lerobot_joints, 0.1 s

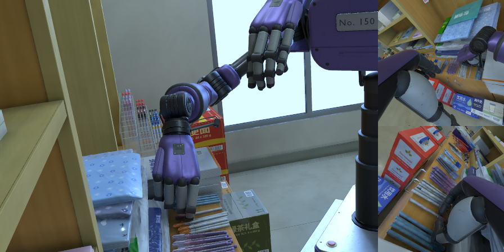R joints 67 25 -47 61 58 -63 -21, 1038 -309 807, 9 -10 -99, 77 64 1, 3, tips 29 60 195, 33 103 197, 9 76 129, -17 70 116, -37 68 104. L joints 110 1 -79 85 67 -98 80, 750 -145 1180, 0 0 -100, -100 0 0, 168, tips 26 19 216, 37 -182 218, 7 -183 219, -22 -184 213, -49 -181 180. Torso joints 400. Camera 1871 400 1451, -75 -59 -32, -58 80 -12
{"right_j1.pos": 67.0, "right_j2.pos": 25.2, "right_j3.pos": -47.3, "right_j4.pos": 60.6, "right_j5.pos": 58.4, "right_j6.pos": -62.8, "right_j7.pos": -21.1, "right_grip.pos": 2, "right_thumb_x.pos": 29.3, "right_thumb_y.pos": 60.1, "right_thumb_z.pos": 195.4, "right_index_x.pos": 32.5, "right_index_y.pos": 102.8, "right_index_z.pos": 197.2, "right_middle_x.pos": 9.4, "right_middle_y.pos": 75.7, "right_middle_z.pos": 129.4, "right_ring_x.pos": -17.5, "right_ring_y.pos": 70.5, "right_ring_z.pos": 115.9, "right_little_x.pos": -37.2, "right_little_y.pos": 68.4, "right_little_z.pos": 103.9, "left_j1.pos": 109.9, "left_j2.pos": 1.0, "left_j3.pos": -79.0, "left_j4.pos": 84.6, "left_j5.pos": 66.8, "left_j6.pos": -97.8, "left_j7.pos": 80.0, "left_grip.pos": 100, "left_thumb_x.pos": 26.4, "left_thumb_y.pos": 18.5, "left_thumb_z.pos": 216.2, "left_index_x.pos": 36.8, "left_index_y.pos": -182.4, "left_index_z.pos": 218.3, "left_middle_x.pos": 7.0, "left_middle_y.pos": -183.0, "left_middle_z.pos": 219.2, "left_ring_x.pos": -21.9, "left_ring_y.pos": -183.9, "left_ring_z.pos": 212.8, "left_little_x.pos": -49.1, "left_little_y.pos": -180.8, "left_little_z.pos": 180.0, "t1.pos": 400.5}

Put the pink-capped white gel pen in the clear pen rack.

{"right_j1.pos": 67.1, "right_j2.pos": 25.0, "right_j3.pos": -47.6, "right_j4.pos": 60.1, "right_j5.pos": 58.3, "right_j6.pos": -63.0, "right_j7.pos": -21.2, "right_grip.pos": 2, "right_thumb_x.pos": 29.1, "right_thumb_y.pos": 59.9, "right_thumb_z.pos": 195.5, "right_index_x.pos": 31.5, "right_index_y.pos": 104.8, "right_index_z.pos": 198.2, "right_middle_x.pos": 9.3, "right_middle_y.pos": 75.7, "right_middle_z.pos": 129.6, "right_ring_x.pos": -17.6, "right_ring_y.pos": 70.5, "right_ring_z.pos": 116.1, "right_little_x.pos": -36.6, "right_little_y.pos": 68.4, "right_little_z.pos": 103.9, "left_j1.pos": 109.9, "left_j2.pos": 1.0, "left_j3.pos": -79.0, "left_j4.pos": 84.5, "left_j5.pos": 66.8, "left_j6.pos": -97.8, "left_j7.pos": 79.9, "left_grip.pos": 100, "left_thumb_x.pos": 26.4, "left_thumb_y.pos": 18.5, "left_thumb_z.pos": 216.2, "left_index_x.pos": 36.8, "left_index_y.pos": -182.4, "left_index_z.pos": 218.3, "left_middle_x.pos": 7.0, "left_middle_y.pos": -183.0, "left_middle_z.pos": 219.2, "left_ring_x.pos": -21.9, "left_ring_y.pos": -183.9, "left_ring_z.pos": 212.8, "left_little_x.pos": -49.1, "left_little_y.pos": -180.8, "left_little_z.pos": 180.0, "t1.pos": 400.2}
